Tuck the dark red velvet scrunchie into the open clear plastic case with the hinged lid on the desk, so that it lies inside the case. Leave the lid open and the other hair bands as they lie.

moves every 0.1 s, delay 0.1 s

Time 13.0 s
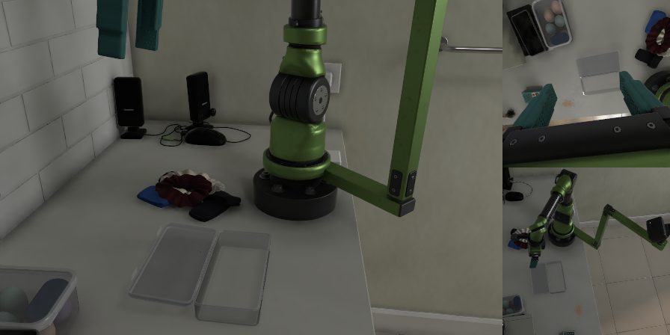C525 R464526386485599494514508599094e522479449

hold
R497504503498506499500
R492509507495515499500
R488515512491524498500
R485520516488533496500
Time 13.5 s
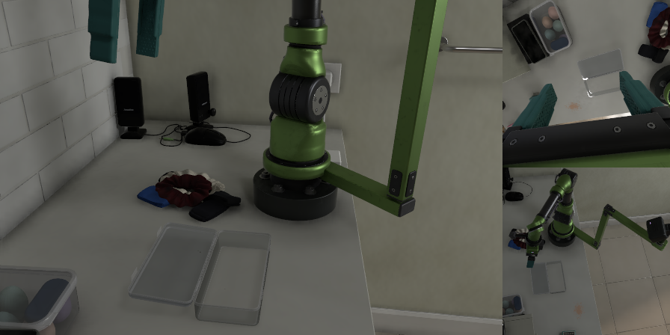C525 R462529388485598491529513595094e523479449

R484523518487538494500
R485523519486539493500
R488523520486539492500
R490522520487538491500
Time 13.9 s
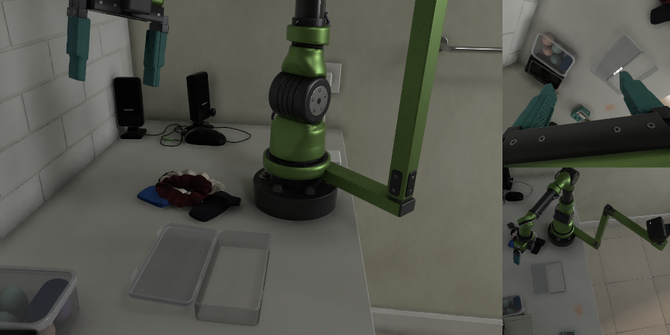C525 R455539396486597479576524560094e525479453

R491521520487538489500
R492521520487538488500
R494521520487537487500
R496520519487536486500
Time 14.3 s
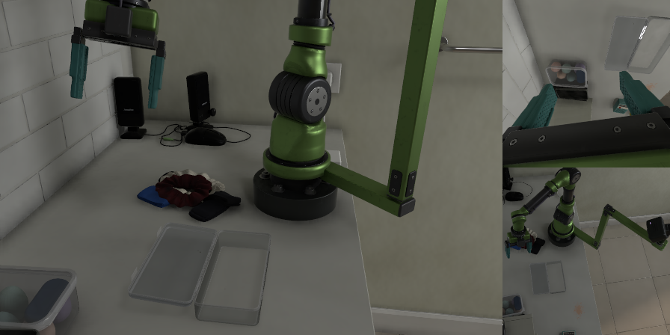C525 R451548405487594468599515503094e528479455

R497520519488536485500
R498520520488536484500
R499519520488536483500
R499519519488535482500
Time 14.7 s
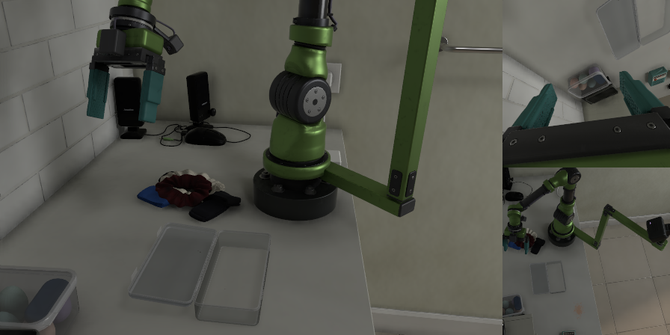C525 R450556412488590458589491456094e528479455

R500519519488534480500
R502518520488533479500
R503517520488533479500
R504517520488533478500
